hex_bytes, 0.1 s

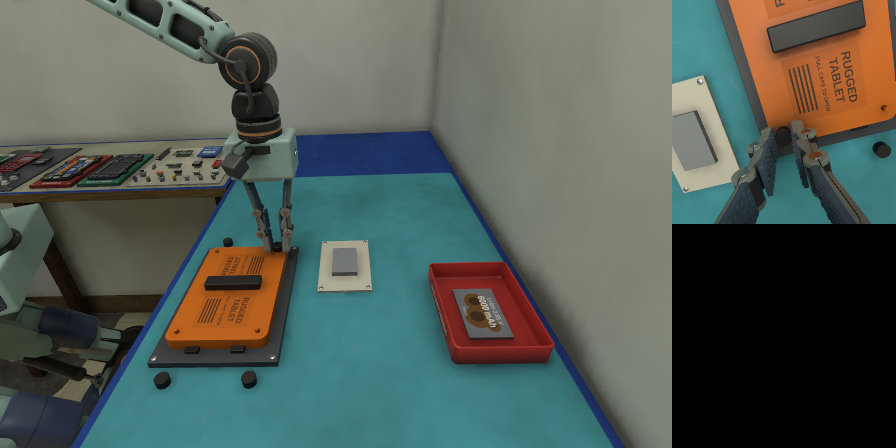R -116 350 540, 1 100 0, -100 1 2, 17. Base. Camera 400, -2 52 86, 100 4 0

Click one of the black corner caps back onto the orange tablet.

7FC801837800800800F45800800800
